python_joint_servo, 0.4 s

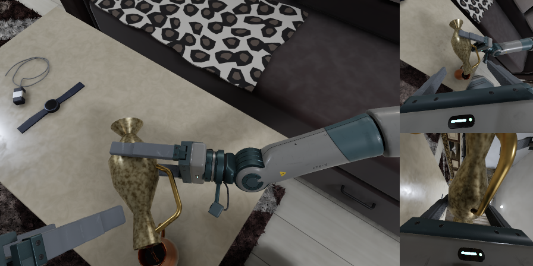R joints 75 0 -112 84 -69 -28 -124, 581 354 686, 26 97 2, -4 -1 100, 100. L joints 11 66 26 130 103 -98 45, 435 393 807, 35 -47 -81, -5 -88 48, 128. Torso joints 424. Camera 349 226 1206, 45 -6 -89, -17 -99 -2
right.servo_j([1.315, -0.008, -1.947, 1.471, -1.205, -0.481, -2.162])
right.gripper.move(0.100)
left.servo_j([0.189, 1.160, 0.446, 2.267, 1.794, -1.708, 0.779])
left.gripper.move(0.128)
torso.move(0.424)

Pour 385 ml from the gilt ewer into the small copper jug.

right.servo_j([1.318, -0.007, -1.946, 1.480, -1.200, -0.491, -2.184])
right.gripper.move(0.090)
left.servo_j([0.188, 1.159, 0.447, 2.268, 1.794, -1.708, 0.780])
